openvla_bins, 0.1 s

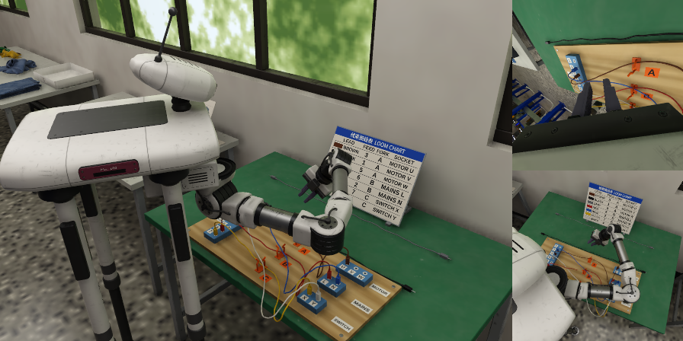R 178 96 1649, -46 59 66, 62 75 -24, 21. Base. Camera 1080, -5 -88 -48

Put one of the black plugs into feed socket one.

120 124 138 137 121 118 48 128 128 128
